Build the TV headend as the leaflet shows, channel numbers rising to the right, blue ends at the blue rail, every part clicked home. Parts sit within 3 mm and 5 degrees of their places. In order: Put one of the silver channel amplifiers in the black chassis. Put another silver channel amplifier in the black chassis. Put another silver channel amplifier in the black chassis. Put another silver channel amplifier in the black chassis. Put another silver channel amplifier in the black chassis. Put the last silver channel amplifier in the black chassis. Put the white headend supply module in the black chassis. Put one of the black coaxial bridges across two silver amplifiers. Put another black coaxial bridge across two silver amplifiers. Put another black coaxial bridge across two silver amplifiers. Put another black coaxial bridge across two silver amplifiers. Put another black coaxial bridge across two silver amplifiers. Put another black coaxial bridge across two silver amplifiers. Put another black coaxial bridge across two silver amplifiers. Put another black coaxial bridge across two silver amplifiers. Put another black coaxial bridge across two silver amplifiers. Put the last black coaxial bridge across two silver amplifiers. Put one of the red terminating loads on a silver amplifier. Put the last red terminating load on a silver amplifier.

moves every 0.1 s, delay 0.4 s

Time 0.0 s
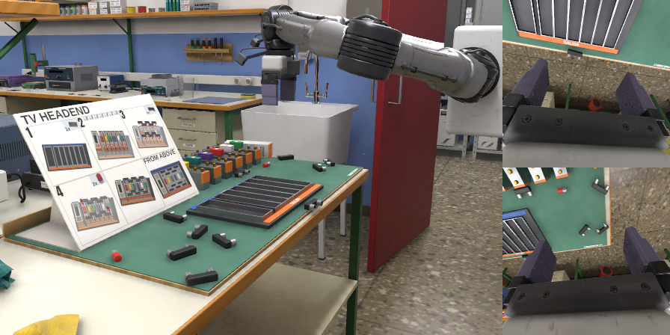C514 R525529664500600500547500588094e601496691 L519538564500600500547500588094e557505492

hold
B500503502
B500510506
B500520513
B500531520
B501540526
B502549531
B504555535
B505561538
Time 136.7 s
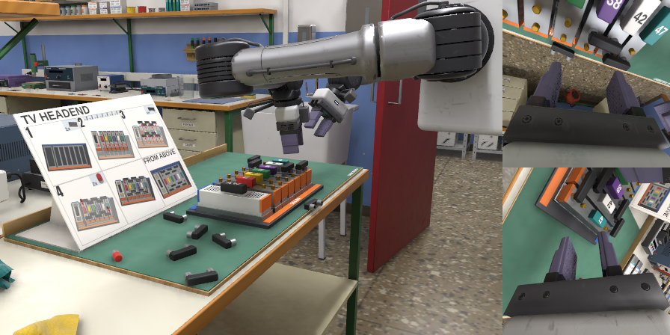C514 R545563592449578463428438470032e639518651 L527567558515599504521492597063e489514484

R496514474501515489500 L476497464501485491500
R498514473501516489500 L476497464501485491500e503499449
R500514472501516489500 L477498465501485491500
R501515473501515489500e461516482 L477498465501485491500
R502515473501515489500e464515481 L476499465501485491500
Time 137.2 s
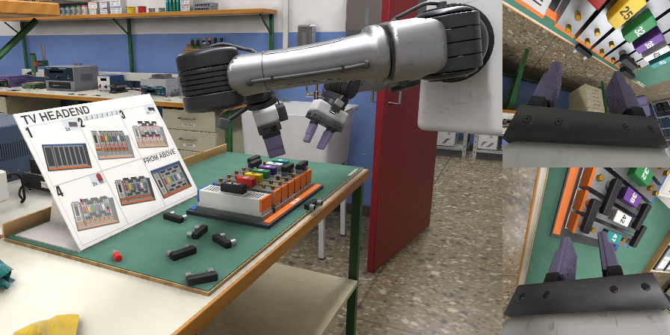C514 R543570578458588478411455492032e621527649 L515564539529595514491488599063e485516455

R502516475501515489500 L476499465502485491500
R500518475501515489500 L476499465502485491500
R498519476501515489500 L476500464501485491500
R496519478501515489500 L476500465501485491500
R495520479501515489500 L475500465501485492500
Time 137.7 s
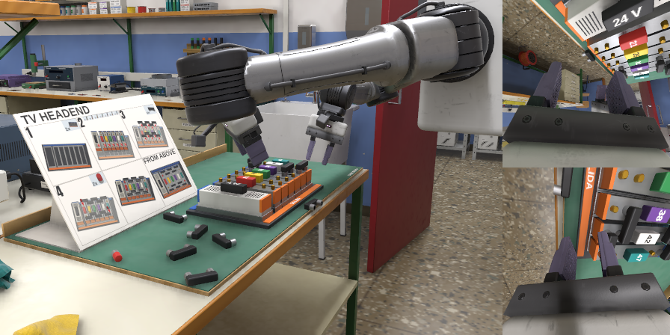C514 R543578564472596491405474518032e600536639 L502562519539588526462490592063e489516428

R494521480501515489500 L476501466501485492500
R495520483501513490500 L479501469501487492500
R496515488501510493500 L484501477501490494500
R498509493501506496500 L490501487501494497500
R499504497 L496500495500497499500
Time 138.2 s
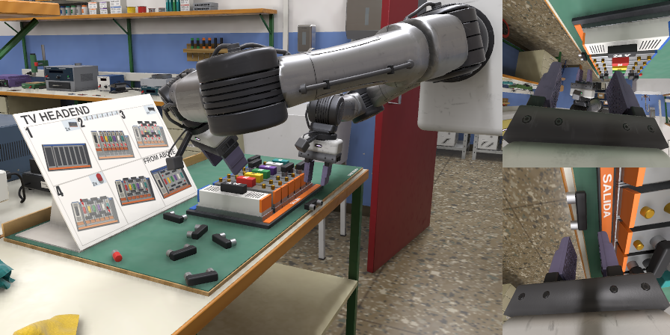C514 R542588551491600498411492544032e585547626 L489562500543581540437496577063e499515408

L499500499
hold
hold
hold
hold
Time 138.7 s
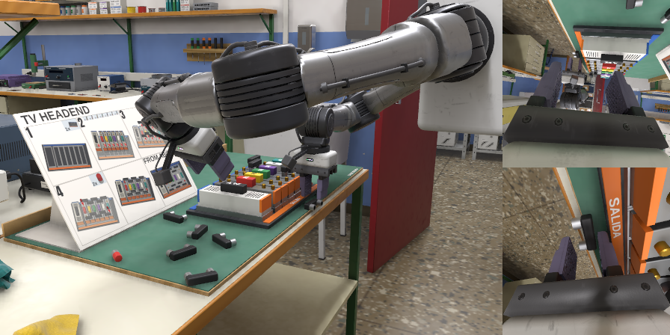C514 R540594546500600500417500555032e580552618 L483562491543577547426500568063e504515400

L500501500
L500502500
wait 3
R499506499500501500500
R499512498
R500515498
R500514500
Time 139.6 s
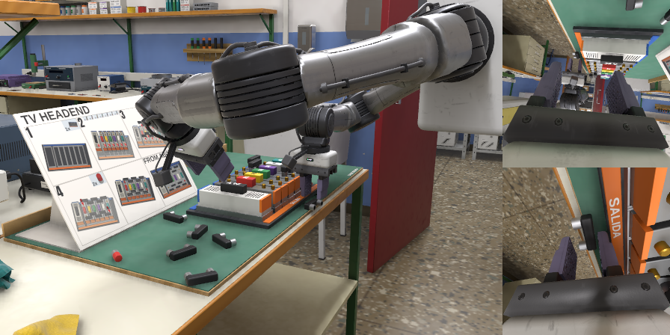C514 R540594547500600500417500555032e580552618 L483563491543577547427500568063e504515400

R500509501
hold
hold
hold
R500500500500500500483 L500500500500500499512
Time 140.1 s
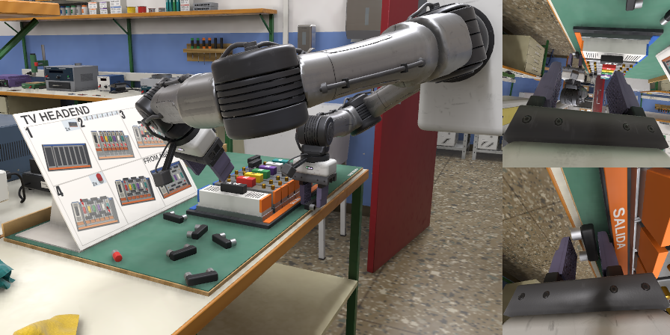C514 R540600546500600500417500556032e581554617 L483563491543577547427500568063e504515400

hold
L500500500500500500500
hold
hold
hold
R500498500 L501500502
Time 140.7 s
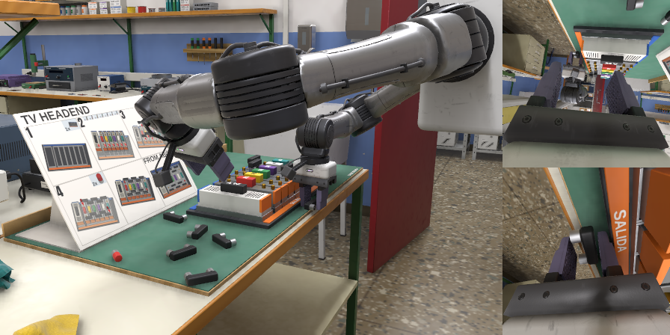C514 R540601546500600500417500556032e582555616 L483563491544576547427500568063e504515400

R500494500500499500500 L502499507
R499488500499497502500 L504498514
R498482501499493505500 L507497522e491500513
R497478503499489508500 L510496527e489498516
R495476503499486510500 L511496530
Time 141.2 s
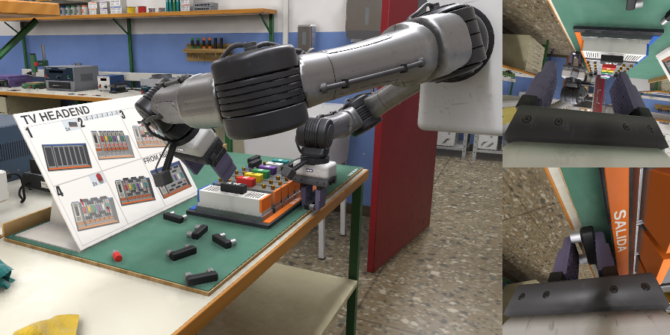C514 R540600546500600500417500556025e582555617 L484563491544577547427500568075e504515400

R494476504499485511500 L510496531
R494476505499484512500 L510496531
R493478507499484512500 L511496530
R492479508499484511500 L511496530
R491479510499484511500 L511496531
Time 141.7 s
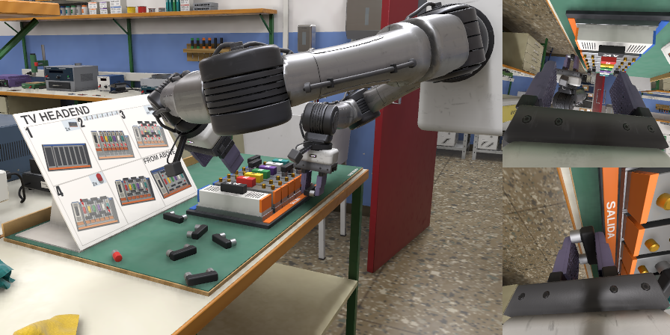C514 R539592547491600498411493545025e581549620 L487561501544577547427500568075e499515407

R490480511499484511500 L511496531
R490481512498484511500 L511496531
R489482512498484511500 L510496530
R488483514499484512500 L510497530e492499526
R488485515499485512500 L511497531e492497528
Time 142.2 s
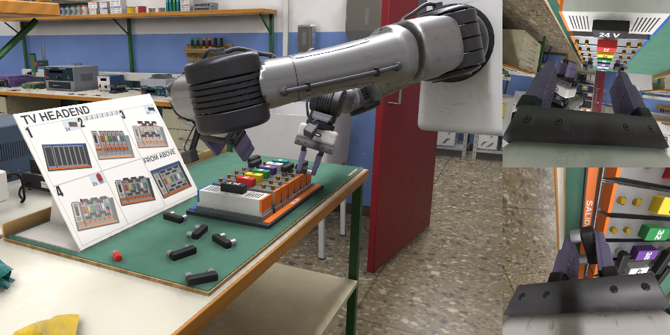C514 R535579551470595489405472515025e584541629 L493559520544577547427500568075e493517419

R488486515498485511500 L512497531
R487486515498484511500 L511496530
R486487515499484512500 L511497530
R486489515499484512500e516486511 L511497530
R486490516499484512500 L511498530
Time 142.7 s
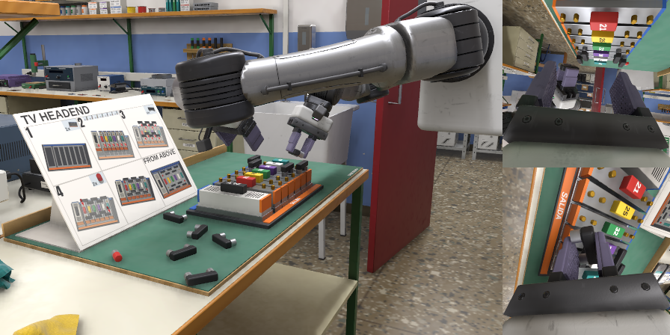C514 R528569558456586476413452488025e593534637 L498557537544577547427500568075e488517434

R486491517499484512500 L511498531
R485493515499484511500 L512499531
R485496513499485510500 L512499529
R486498510499488509500 L511502526
R490499507499491507500 L510505522
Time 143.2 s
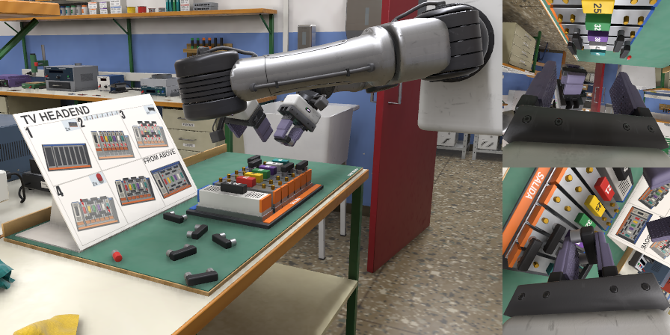C514 R521563566448575459432435466025e602527644 L504556553544577547427500568075e486517450

R494500503500495504500 L509508517e502502517
L507509511e502503512
R499500500500500501500 L505508506e501502505
R500500500 L504507503
hold
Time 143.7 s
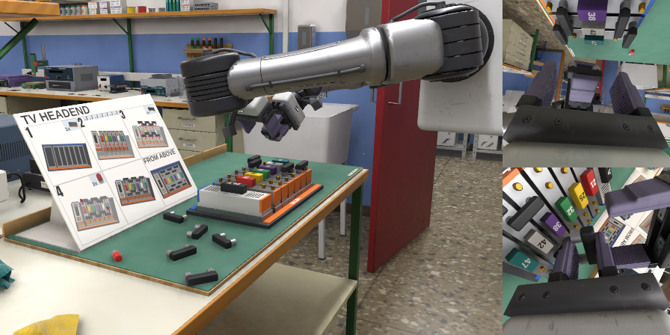C514 R514561572448565445454424454025e604524645 L510557568544577547427500568075e486518465

L501501501
L500500500
hold
hold
hold
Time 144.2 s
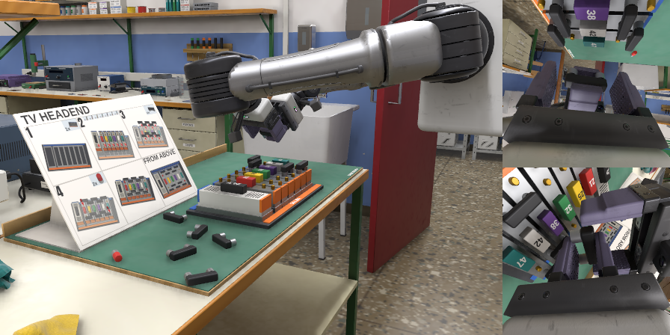C514 R513561572447564444456423453025e604525645 L513560572544577547427500568075e487519468

L499499500500500500469
hold
L499499500
hold
hold
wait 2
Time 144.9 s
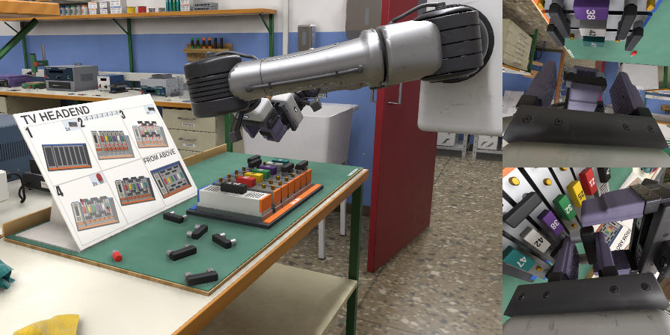C514 R513561572447564444456423453025e604525645 L513560572544577547427500568075e487519468

hold
hold
hold
R500500500500500500512
hold
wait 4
